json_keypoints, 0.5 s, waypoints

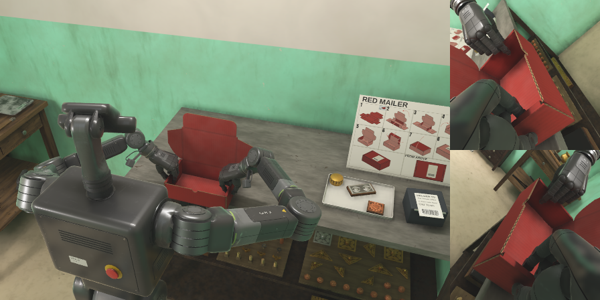R 488 -153 897, 14 7 -99, -1 100 7, 2, tips 15 34 124, 16 58 126, 7 44 75, -9 40 66, -21 39 60. L 480 80 897, 14 -6 -99, -6 100 -7, 0, tips 15 -35 124, 18 -54 125, 6 -45 63, -10 -43 56, -22 -41 51. Base. Camera -594 -537 1944, 75 28 -60, 33 -95 -3
{"right": {"points": [470.9, -161.5, 1016.0, 487.7, -164.6, 896.7, 487.5, -142.4, 898.2], "thumb": [15.5, 33.7, 124.4], "index": [16.2, 58.4, 125.7], "middle": [6.6, 43.6, 74.7], "ring": [-9.5, 40.5, 65.6], "little": [-21.3, 38.8, 59.7]}, "left": {"points": [462.5, 87.1, 1015.2, 478.9, 89.6, 896.0, 480.1, 69.7, 897.4], "thumb": [15.2, -35.1, 124.1], "index": [17.8, -54.3, 124.6], "middle": [6.4, -44.6, 63.2], "ring": [-10.3, -43.2, 55.9], "little": [-21.7, -41.5, 51.3]}, "base": [0.0, 0.0, 0.000]}

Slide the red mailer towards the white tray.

{"right": {"points": [500.9, -222.2, 1015.2, 517.5, -224.7, 896.0, 517.5, -204.4, 897.2], "thumb": [15.9, 47.6, 120.1], "index": [17.8, 43.8, 120.5], "middle": [6.6, 43.6, 71.7], "ring": [-10.5, 40.5, 62.6], "little": [-20.3, 38.8, 57.6]}, "left": {"points": [496.7, 25.5, 1014.6, 513.2, 28.0, 895.3, 514.3, 8.1, 896.8], "thumb": [15.9, -51.0, 118.1], "index": [19.3, -39.8, 118.3], "middle": [6.4, -44.6, 63.4], "ring": [-10.7, -42.8, 56.2], "little": [-21.2, -40.6, 52.2]}, "base": [0.0, -0.3, 0.000]}
